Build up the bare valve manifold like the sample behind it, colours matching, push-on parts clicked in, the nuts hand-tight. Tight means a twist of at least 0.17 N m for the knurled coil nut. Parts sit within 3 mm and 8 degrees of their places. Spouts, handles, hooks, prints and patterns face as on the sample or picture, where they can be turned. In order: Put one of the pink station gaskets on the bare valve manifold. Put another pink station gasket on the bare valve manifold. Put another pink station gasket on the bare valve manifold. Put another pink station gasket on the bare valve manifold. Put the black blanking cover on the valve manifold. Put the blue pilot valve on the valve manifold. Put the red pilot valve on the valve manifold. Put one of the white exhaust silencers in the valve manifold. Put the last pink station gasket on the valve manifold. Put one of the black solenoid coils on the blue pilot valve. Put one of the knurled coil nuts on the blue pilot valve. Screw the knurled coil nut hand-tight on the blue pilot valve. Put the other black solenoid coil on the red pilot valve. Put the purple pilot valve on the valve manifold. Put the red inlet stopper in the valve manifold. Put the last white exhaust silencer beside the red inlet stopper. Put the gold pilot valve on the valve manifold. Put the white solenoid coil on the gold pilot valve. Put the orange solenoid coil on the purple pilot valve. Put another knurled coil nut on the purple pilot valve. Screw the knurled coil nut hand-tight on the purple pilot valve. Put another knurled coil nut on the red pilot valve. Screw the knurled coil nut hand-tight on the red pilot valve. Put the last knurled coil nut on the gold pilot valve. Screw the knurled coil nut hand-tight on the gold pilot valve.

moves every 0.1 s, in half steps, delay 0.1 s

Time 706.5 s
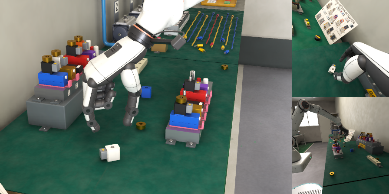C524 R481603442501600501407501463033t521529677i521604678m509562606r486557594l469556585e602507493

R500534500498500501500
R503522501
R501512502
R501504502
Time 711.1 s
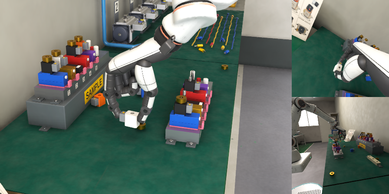C524 R492599452499600499410499543023t521536676i522597678m509563589r486560580l469559572e611503490

R527480521503558498500
R526480524501558497500
R525482522501558497500
R525482522502558496500
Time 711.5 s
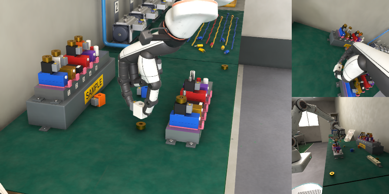C524 R497595457498600499437499578023t521536676i522597678m509563589r486560580l469559572e610505486

R526482519502558496500
R526482519502558496500
R527482521502558496500
R527482521501558497500t503524494m500501500r499501499
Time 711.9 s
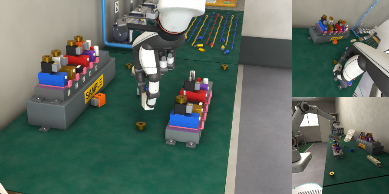C524 R502591461498600500476499597023t521536676i522597678m509563589r486560580l469559572e604509483

R525482522501558497500
R525482522501560497500
R525484522500560496500
R527484521500558496500
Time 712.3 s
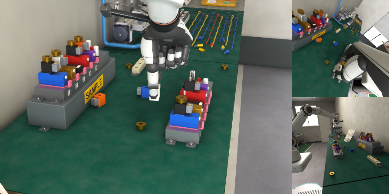C524 R507587465498600500520500598023t521536676i522597678m509564589r486561579l469559572e598513481

R527484521498558497500
R527482521496558500500
R529482524492556503500
R530482526489556505500
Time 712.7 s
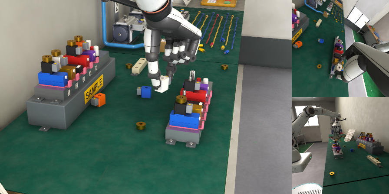C524 R512584470497600499559503581023t521536676i522597678m509564589r486561579l469559572e593517483

R529482524492558505500
R531480523495558503500
R533480522495558503500
R534480524496556505500
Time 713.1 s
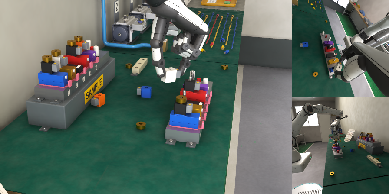C524 R518580474491599496587510548023t521536676i522597678m509564589r486561579l469559572e594513490

R532480525498556501500
R532482525498558497500
R530492526499558494500
R530508526498554489500
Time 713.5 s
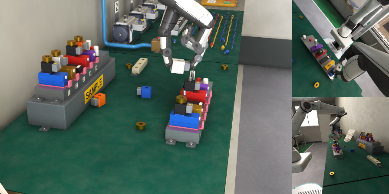C524 R524576480489599500599511507023t521536676i522597678m509564589r486561579l469559572e599509496

R523538521498542485500
R517558516497530483500
R510554508498514489500
R505534504498504497500
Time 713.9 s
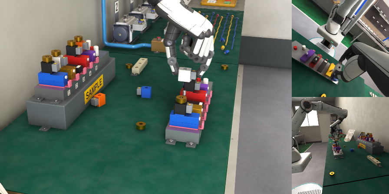C524 R528585484499600501598501478023t521536676i522597678m509564589r486561579l469559572e597509501

R504514502
hold
hold
hold
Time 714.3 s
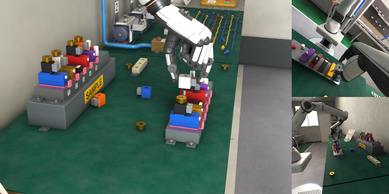C524 R529589484500600500597500478023t521536676i522597678m509564589r486561579l469559572e596510501

R502508499501502502500
R503518498
R503518498
R504514500
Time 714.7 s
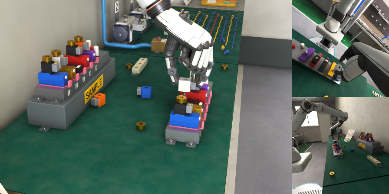C524 R529591484499600501597501477023t521536676i522597678m509564589r486561579l469559572e596510501

R504518502
R504524502
R503526501
R503524501
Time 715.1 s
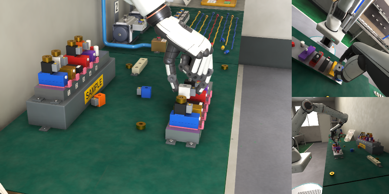C524 R529597483499600501597501477024t522536676i522597678m509564589r486561579l469559572e596510501

R503520501
R503516501
R503512501
R503510501
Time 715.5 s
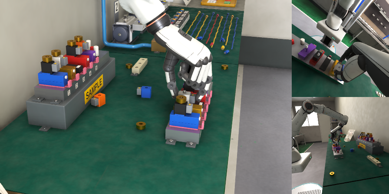C524 R529601483499600501597501477024t522536677i522597678m509564589r486561579l469559572e594511501

R503506501
hold
R503504501
hold
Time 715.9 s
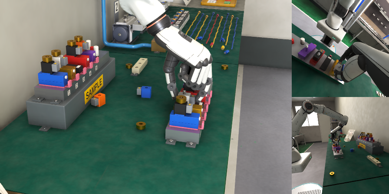C524 R529602484499600501597501477023t522536676i522597678m509564589r486561579l469559572e594511501

hold
R503504501500494500500
R503506501500490500500
R503506501500496500500
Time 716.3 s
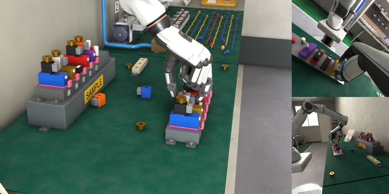C524 R529602484499600501598501480023t523536676i522597678m509564589r486561579l469559572e594511501

R503506501500502500500
hold
hold
R503506501500492500500
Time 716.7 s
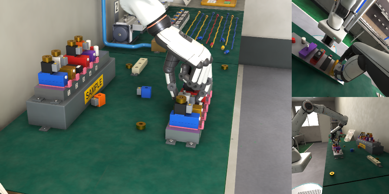C524 R529602484499600501598501479023t523536676i522596678m509564589r486561579l469559572e595511501

R503506501500486500500
R503506501500494500500
R503506501499508498500t500523494
R503506501499516498500
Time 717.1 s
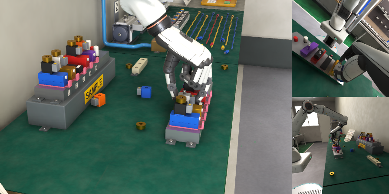C524 R529602484498600500599502483023t523536676i522597678m509564589r486561579l469559572e595511500

R502506499502514499500
R503502501500502500500
R503502501500492500500
R503502501500492500500
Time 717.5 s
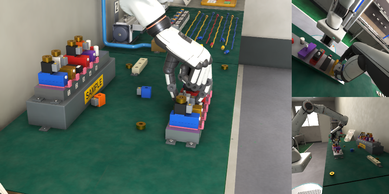C524 R529603484499600500597501478023t522536676i522597678m509564589r486561579l469559572e594511501

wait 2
R503504501t500517496i502483496
Rt500506499i501494499
Rt500499500i500501500
Rt500499500
Rt500498500i500502500
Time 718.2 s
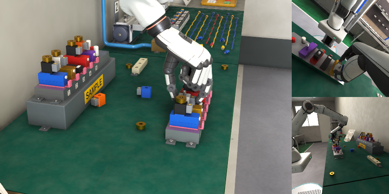C524 R529603483499600501598501480025t523534677i522597678m509564589r486561579l469559572e594511501

R502502503t500498500i500502500
Rt499496500i500505500m500499502r500499502l500499502
Rt499496500m500499508
Rt499497500m500497511r500497509l501497507
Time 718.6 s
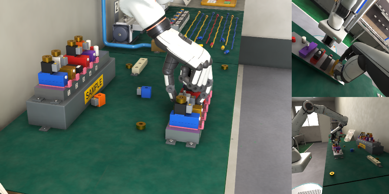C524 R529603484499600501598501480031t523531677i522602678m509564590r486560580l469559573e594512501

Rt499499500m500498511r500498506l501498504
R503494501t499499500i499501500m500499508l501498508
R503480501r500498505
R501464502500498500500i500501500m500501503l501499506
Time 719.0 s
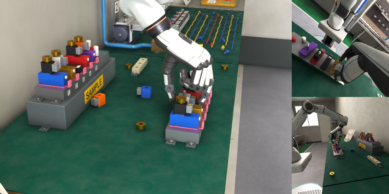C524 R529603483499600501598501480033t522529677i521604678m509561603r486558587l469556580e594512501

R493442507500496500500r500499504l501500503
R477432512503490501500r500500502
R445456529508474505500r500501502
R418490542511458507500r500501502
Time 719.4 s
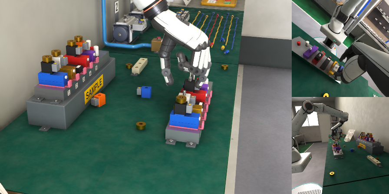C524 R526592485499600501599501484034t521528677i522605678m509562605r486556592l470555584e594511501

R405518548514450508500
R403530549514446508500
R408532545516446507500
R408532545516444507500
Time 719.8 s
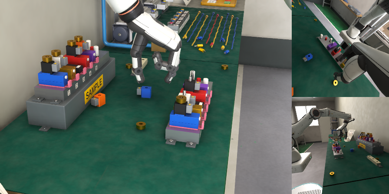C524 R504595496492599508597506523034t521528677i522605678m509562605r486557594l470556584e581524497

R408530545517446504500
R408530545517448504500
R405532545517446504500
R404532546516448507500
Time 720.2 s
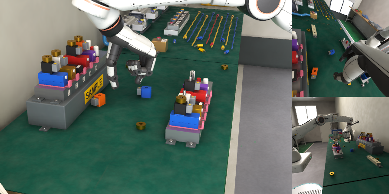C524 R487601504488598513583503555034t521528677i522605678m509562605r486557594l470556584e571539494

R415532541512456509500
R428530535509464511500
R451526523504476510500
R471522514501488506500
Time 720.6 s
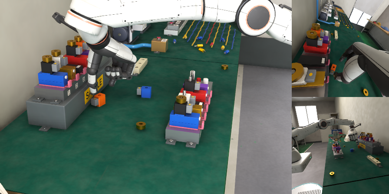C524 R468609514479596517560499580034t521528677i522605678m509562605r486557594l470556584e567549493

R485512507500494504500
hold
hold
hold
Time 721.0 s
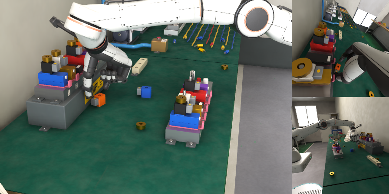C524 R465611515477596516557500582034t521528677i522605678m509562605r486557594l470556584e566550494

R503508501501500502500
R504520502502500503500
R504526502
R503522501
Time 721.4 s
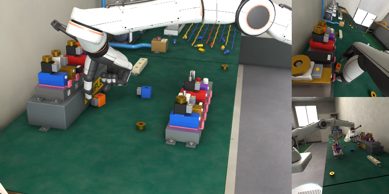C524 R465614515476596517556500583034t521528677i522605678m509562605r486557594l470556584e567549494

R503518501
R503514501
hold
hold
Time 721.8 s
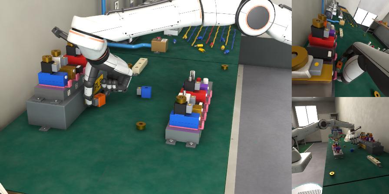C524 R464618515476596517556500583034t521528677i522605678m509562605r486557594l470556584e567549494

hold
Rt500505500i500495500
hold
Rt500505500i500495500
Rt500504500i500495500
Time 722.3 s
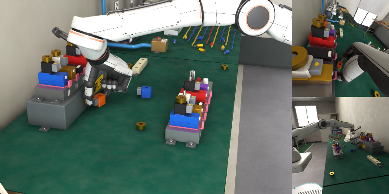C524 R464618515476596517556500583030t521531677i522603678m509562605r486557594l470556584e567549494

Rt500504500i500495500
Rt500499500i500499500
Rt500507498i500492498m500500499r500500499l500500499
Rt501515496i502484496m500499495r500500496l501500496
Rt502523494i503478494
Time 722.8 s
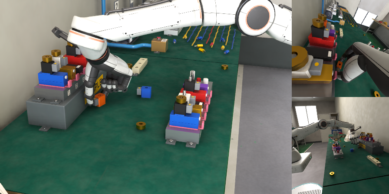C524 R464618515476596517556500583024t521535676i522598678m509562605r486557593l470556584e567549494

Rm500500495r500500496l501501496
Ri502479494m500500495r500500496l501501496
Rr500500496
Rm500500496r500501496l500501497
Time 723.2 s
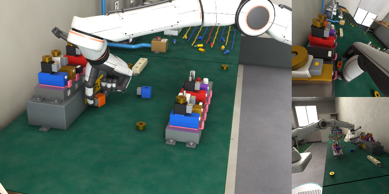C524 R464618515476596517556500583022t522536676i522597678m509562598r486557587l470557579e567549494

Rm500500496r500501496l500501497
hold
R504492502m500500496r500501496l500501497
R507480503500498500500
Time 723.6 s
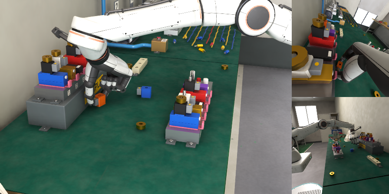C524 R464618515476596517556500583022t522536676i521597678m509561593r486557583l470558575e567549494

R514466503500492500500t501521495m500501497r499502498l500501498
R528454504500486500500
R541450505500478500500m500502498r499502499l500501499
R546456506500472500500
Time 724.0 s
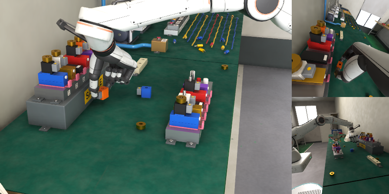C524 R468611515475596515550500587023t521536676i521597678m509562590r486559581l469559573e571540494

R552464508500468500500r500502499
R554468507500466500500
R559470508500462500500
R565472509499456498500
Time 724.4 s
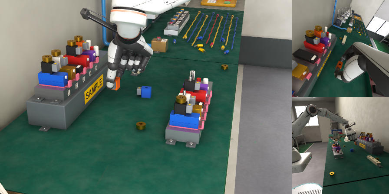C524 R478604517471595508526500597023t521536676i521597678m509564589r486561580l469560572e588517497

R568474512499452498500
R570474511500448500500
R570474511500446500500
R569474509500446500500
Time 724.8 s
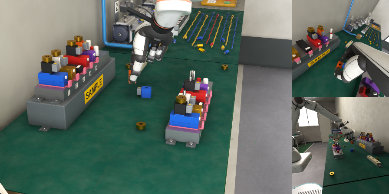C524 R492599518470595497488499599023t521536676i521597678m509564589r486561580l469560572e611501503

R567476510500446500500
R567476510500446500500
R563476510499450498500
R560476510499452498500
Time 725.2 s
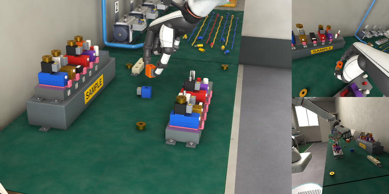C524 R507595519475596486449499586023t521536676i521597678m509564589r486561580l469560572e636494508

R552478508500458500500
R542480507498466501500
R535484507499472498500
R532486506499474498500
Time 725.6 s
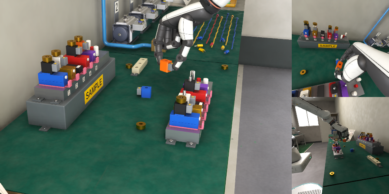C524 R517591520480596479428500569023t521536676i521597678m509564589r486561580l469560572e653493508

R534486505500472500500
R536486506500472500500
R536486506500474500500
R535488504497474499500
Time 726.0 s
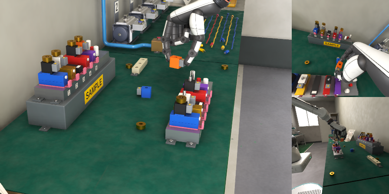C524 R526588521486596476414500551023t521536676i521597678m509564589r486561580l469560572e661494506

R540490503497472499500
R545492505499468498500
R544498506499470498500
R531508504500478500500
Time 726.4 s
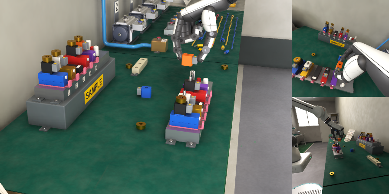C524 R534587522491596473406501534023t521536676i521597677m509564589r486561580l469560572e666495503

R518514503500488500500
hold
R503502501
R502498499499500498500
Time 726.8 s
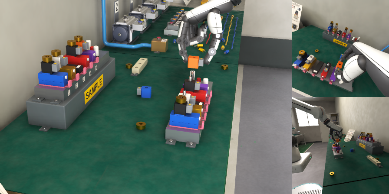C524 R538588522493596472403500523023t521536676i521597677m509564589r486561580l469560572e667495501

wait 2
R501500502
hold
R500508500501500497500
R499516498502500496500
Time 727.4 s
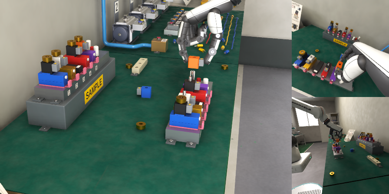C524 R538589522494596471403501523023t521536676i521597677m509564589r486561580l469560572e666495501

R499518498502500496500
R500516500
R501520502
R503526501
